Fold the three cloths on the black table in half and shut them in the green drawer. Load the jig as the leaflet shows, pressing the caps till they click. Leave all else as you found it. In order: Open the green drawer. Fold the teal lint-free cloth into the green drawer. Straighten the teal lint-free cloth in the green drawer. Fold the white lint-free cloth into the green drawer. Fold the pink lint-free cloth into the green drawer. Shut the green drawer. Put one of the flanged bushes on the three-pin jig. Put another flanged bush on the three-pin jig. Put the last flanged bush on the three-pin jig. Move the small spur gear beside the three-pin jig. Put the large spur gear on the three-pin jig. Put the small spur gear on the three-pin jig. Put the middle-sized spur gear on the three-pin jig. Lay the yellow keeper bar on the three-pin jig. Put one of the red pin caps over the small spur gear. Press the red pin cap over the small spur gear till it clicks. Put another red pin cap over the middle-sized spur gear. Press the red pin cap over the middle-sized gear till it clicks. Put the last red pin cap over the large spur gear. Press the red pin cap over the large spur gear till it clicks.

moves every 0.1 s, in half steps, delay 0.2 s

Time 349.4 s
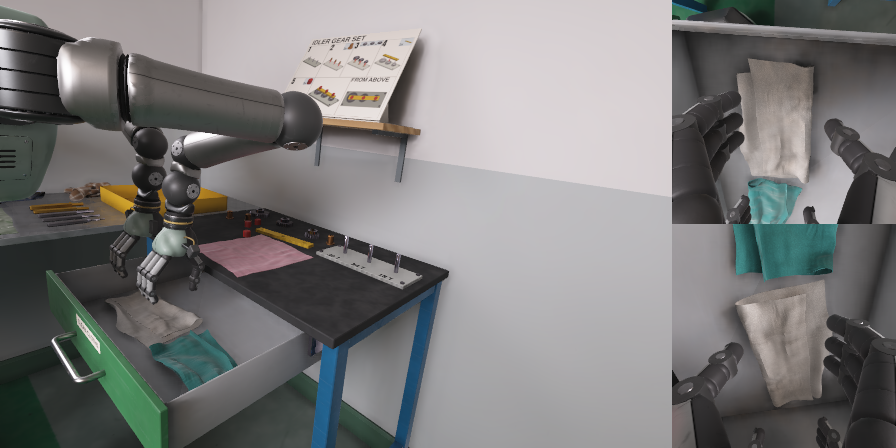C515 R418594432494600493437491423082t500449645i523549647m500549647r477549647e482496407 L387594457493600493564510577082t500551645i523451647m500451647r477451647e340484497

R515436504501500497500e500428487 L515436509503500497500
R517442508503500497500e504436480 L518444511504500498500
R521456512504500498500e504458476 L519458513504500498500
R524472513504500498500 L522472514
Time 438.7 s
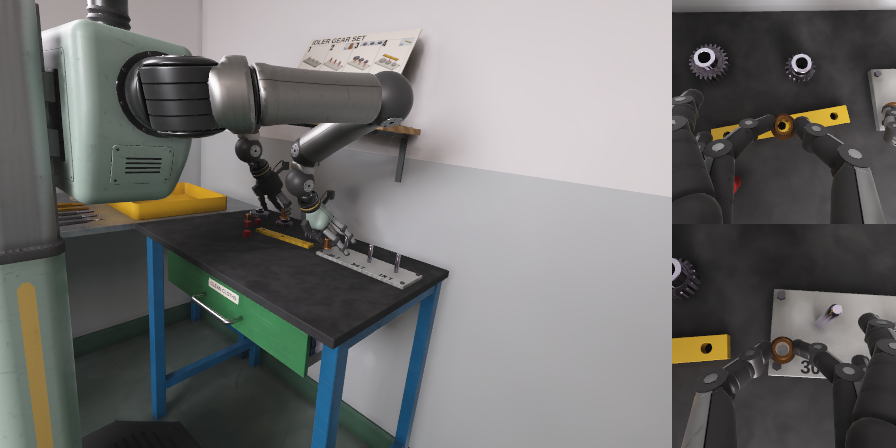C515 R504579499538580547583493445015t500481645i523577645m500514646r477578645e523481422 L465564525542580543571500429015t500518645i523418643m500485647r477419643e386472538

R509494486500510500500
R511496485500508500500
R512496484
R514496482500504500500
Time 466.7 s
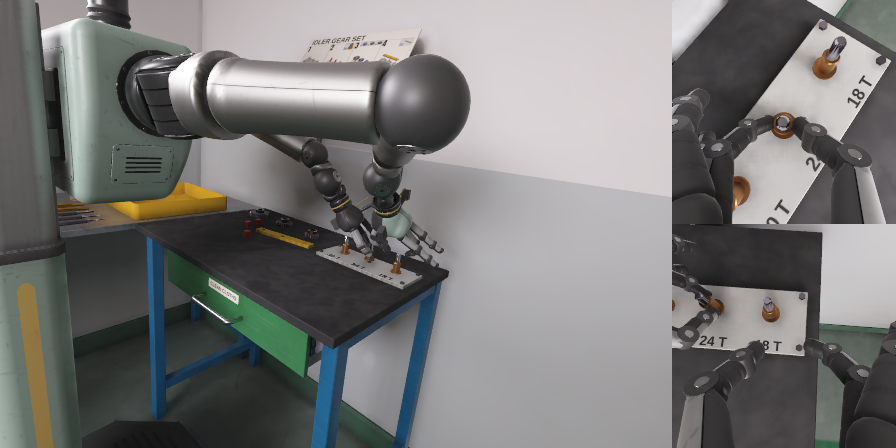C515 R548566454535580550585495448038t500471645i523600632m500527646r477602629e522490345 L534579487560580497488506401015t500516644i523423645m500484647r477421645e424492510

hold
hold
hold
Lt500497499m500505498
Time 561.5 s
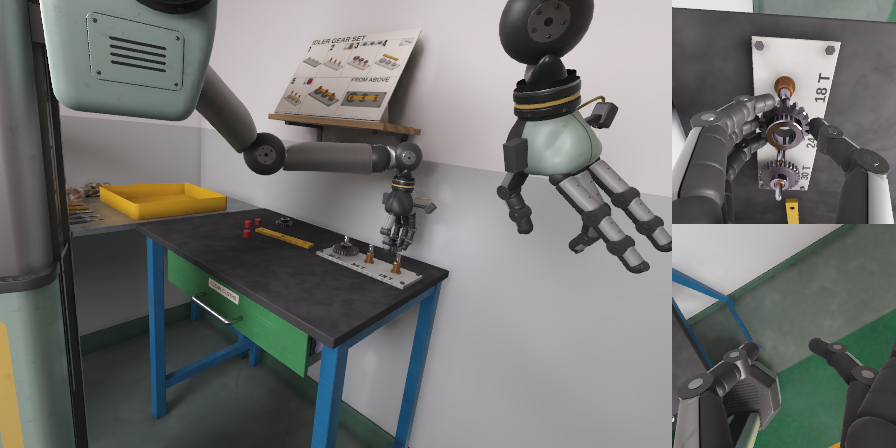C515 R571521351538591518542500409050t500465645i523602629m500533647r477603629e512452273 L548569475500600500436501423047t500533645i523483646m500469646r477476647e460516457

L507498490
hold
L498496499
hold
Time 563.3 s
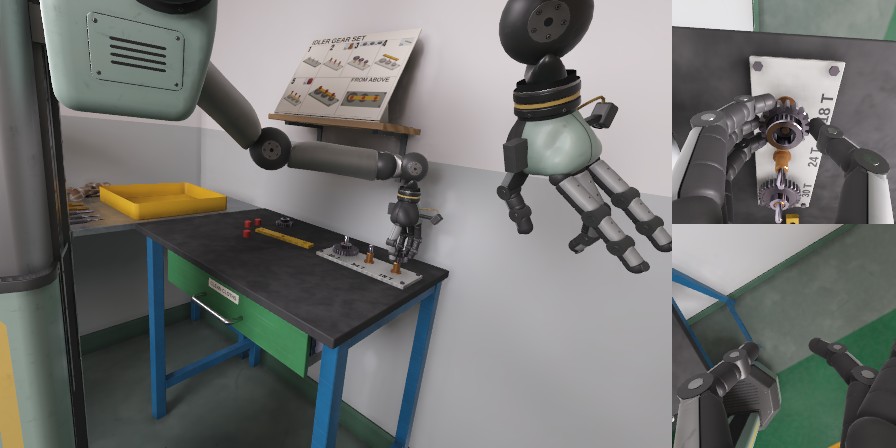C515 R571521351538591518542500409050t500465645i523602629m500533647r477603629e512452273 L552575473500600500436501423047t500533645i523483646m500469646r477476647e463512457

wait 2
L498498499
L496502498
L496504498
L496504500
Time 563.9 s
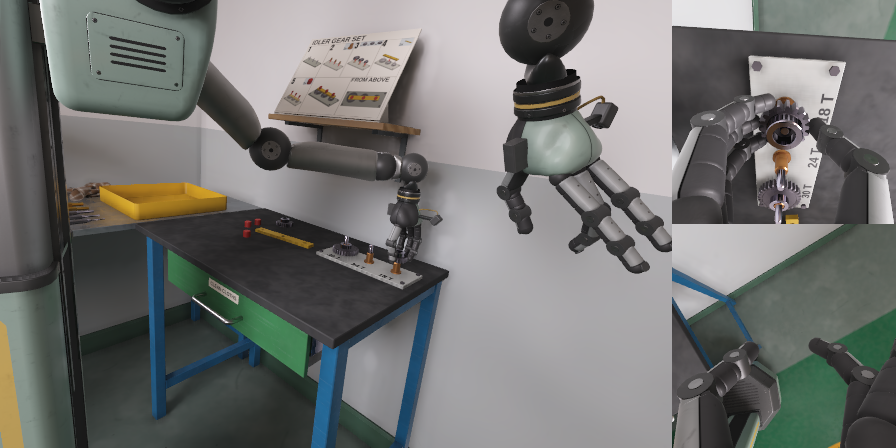C515 R571521351538591518542500409050t500465645i523602629m500533647r477603629e512452273 L552575473500600500436501423047t500533645i523483646m500469646r477476647e463513457

L497504501
L497504501
L497504501
L497506501
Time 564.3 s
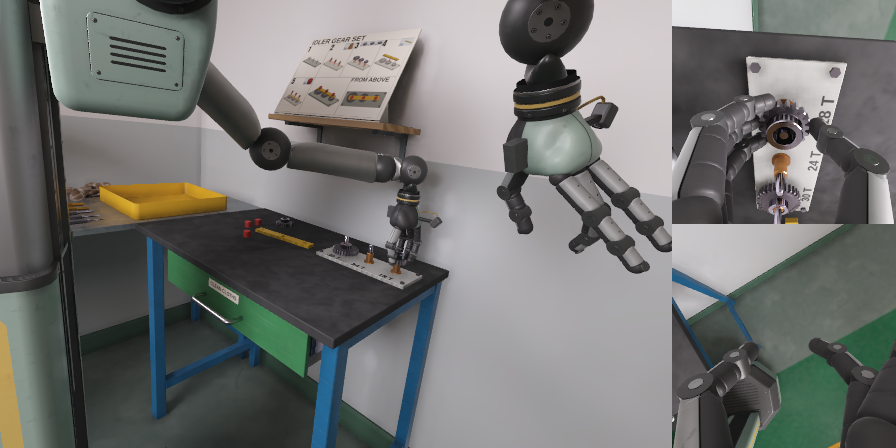C515 R571521351538591518542500409050t500465645i523602629m500533647r477603629e512452273 L552577472500600500436501423047t500533645i523483646m500469646r477476647e463513457

L496508500
L496508500
L497508501
L497508501
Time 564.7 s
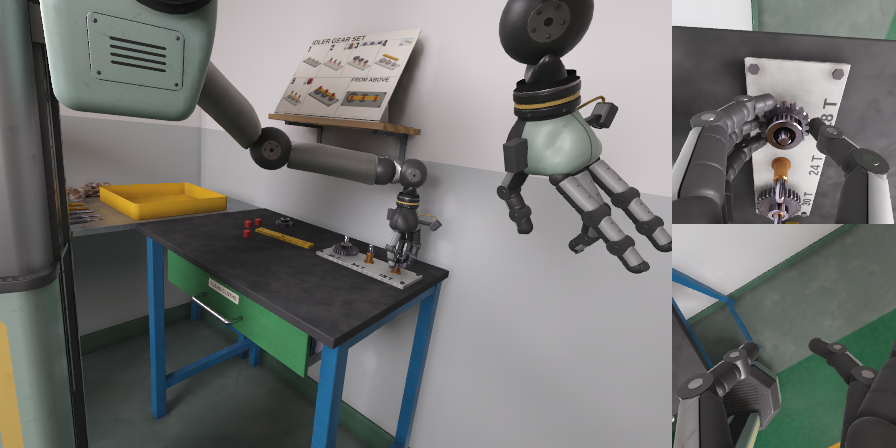C515 R571521351538591518542500409050t500465645i523602629m500533647r477603629e512452273 L552579472500600501436501423047t500533645i523483646m500469646r477476647e463512457

L497508501
L497508501i500505498r500509497
L497506501
L496508500
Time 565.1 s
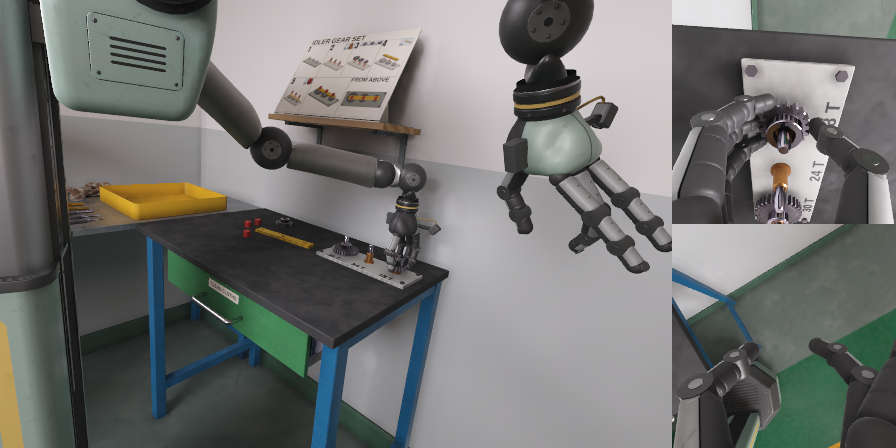C515 R571521351538591518542500409050t500465645i523602629m500533647r477603629e512452273 L552581472500600500436501423047t500533645i523483646m500469646r477476647e463512458

hold
L496496500
hold
hold
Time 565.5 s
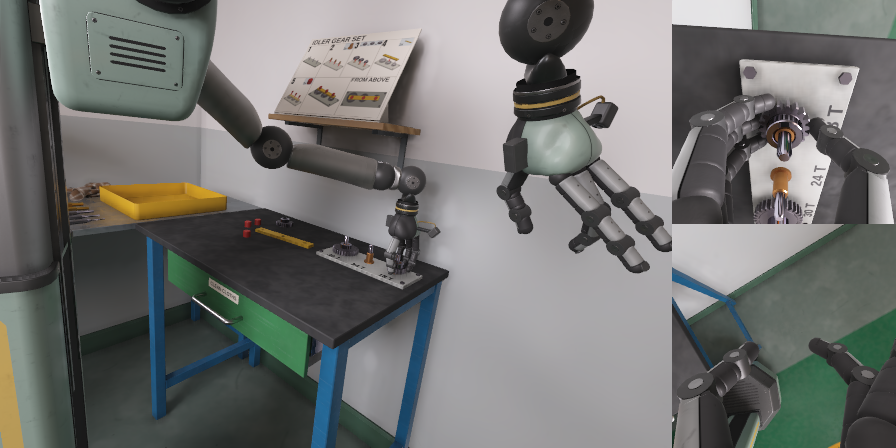C515 R571521351538591518542500409050t500465645i523602629m500533647r477603629e512452273 L552583472501600501436501423047t500533645i523482646m500469646r477476647e464512458

hold
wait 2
L497498501t500489498i500505499m500506499r500507498
Lt500496499i500502499m500502499r500503499
Lt500501500i500499500m500499500r500499500
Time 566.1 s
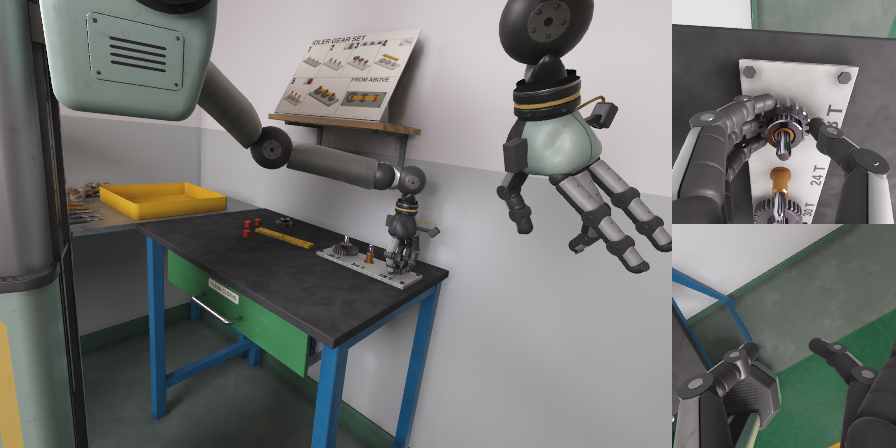C515 R571521351538591518542500409050t500465645i523602629m500533647r477603629e512452273 L552583472500600501436501423047t500533645i523482646m500469646r477476647e463512458

hold
Lt500501500i500499500m500499500r500499500
Li500499500m500499500r500499500
Lt500502500i500497500m500497500r500497500
Lt500506500i500491500m500494500r500492500
Lt500510500i500484500m500491500r500485499
Lt500512500i500479500m500489500r500485500
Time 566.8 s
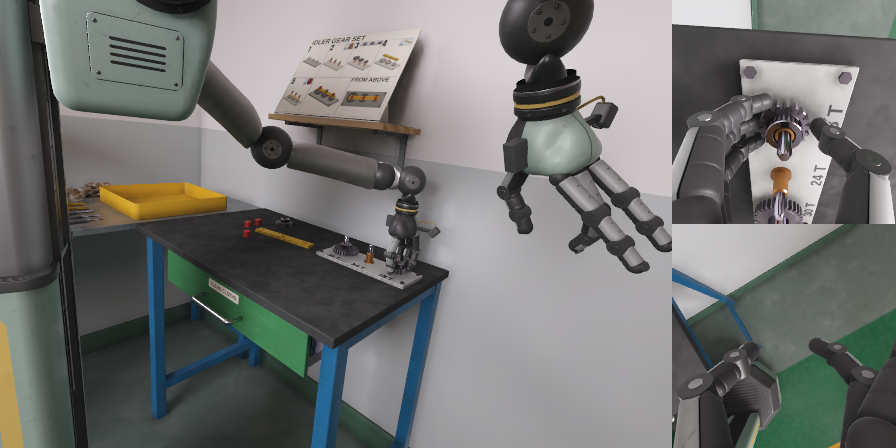C515 R571521351538591518542500409050t500465645i523602629m500533647r477603629e512452273 L552583473500600501436501423052t500536645i523479646m500466646r477473647e464512458

Lt500512500i500480500m500488500r500486500
Lt500509500i500486500m500491500r500490500
Lt500505500i500492500m500495500
Lt500501500m500499500
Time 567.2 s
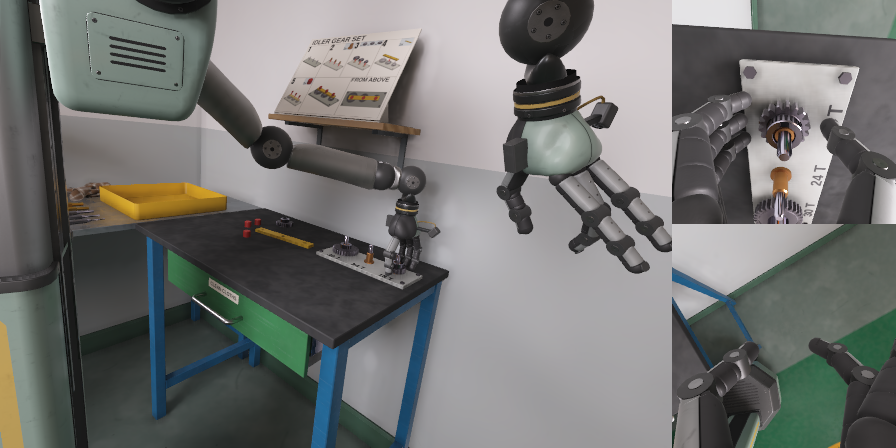C515 R571521351538591518542500409050t500465645i523602629m500533647r477603629e512452273 L552583473500600501436501423073t500546645i523461647m500456646r477458647e464512458

Lt500499500m500501500r500499500
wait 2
L496486500
L495474502
L491464504
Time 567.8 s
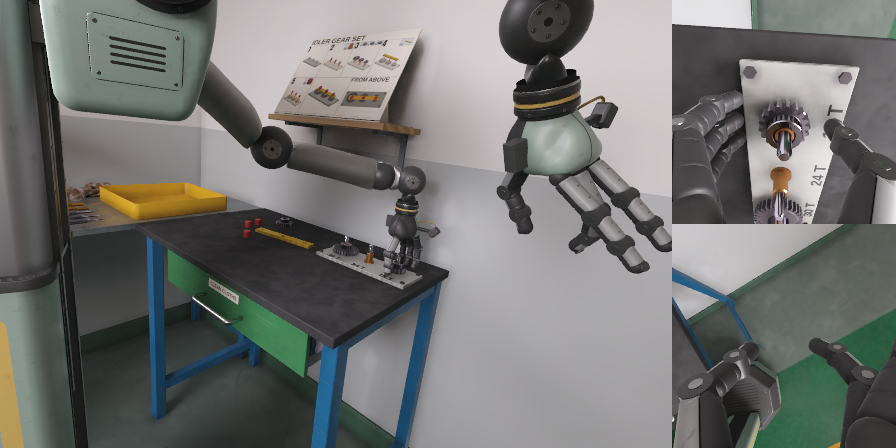C515 R571521351538591518542500409050t500465645i523602629m500533647r477603629e512452273 L552583473500600501436501423080t500550645i523453647m500452646r477453647e463512458

L485462508
L476468517
L463478528
L451486538
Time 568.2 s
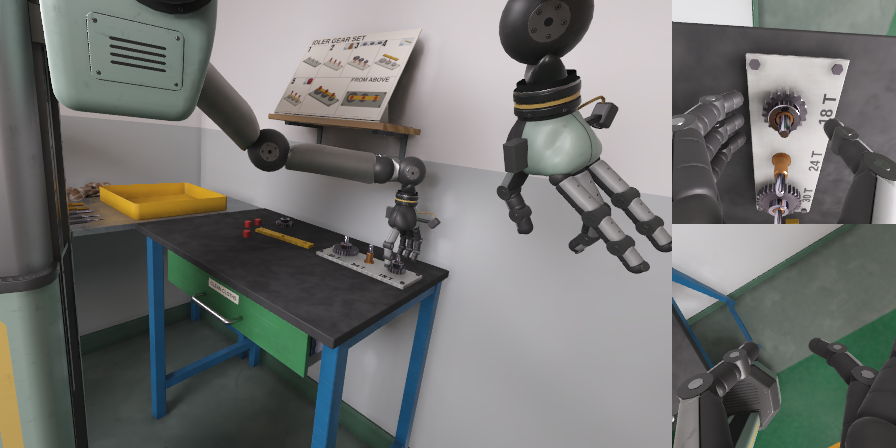C515 R571521351538591518542500409050t500465645i523602629m500533647r477603629e512452273 L551576473501600501436501423080t500550645i523453647m500452646r477453647e462514457

L445490546
L446494544
L447496542
L448498541
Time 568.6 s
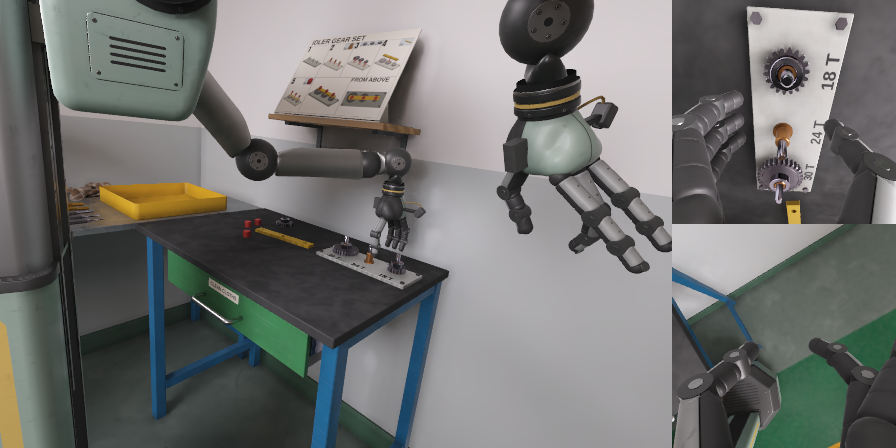C515 R571521351538591518542500409050t500465645i523602629m500533647r477603629e512452273 L541573481501600500436501423080t500550645i523453647m500452646r477453647e454521458

L450500542
L450500540
L449500539
L450500540
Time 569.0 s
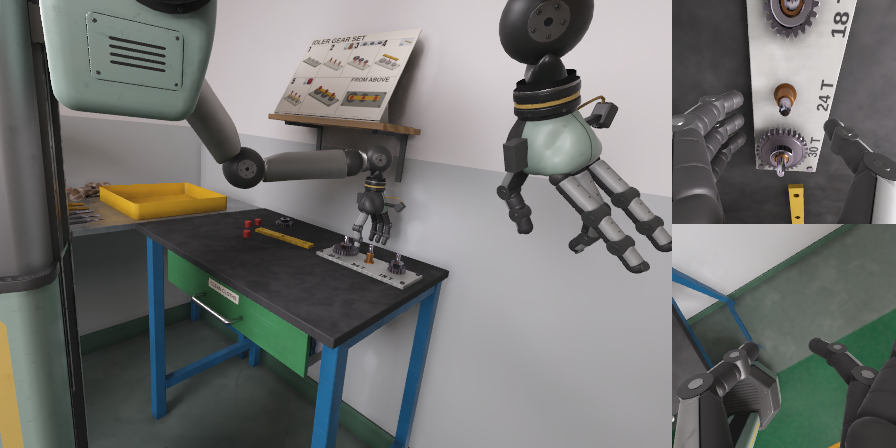C515 R571521351538591518542500409050t500465645i523602629m500533647r477603629e512452273 L530573490501600500436501423080t500550645i523453647m500452646r477453647e447526458

L450500542
L451498542
L453500543
L457498545
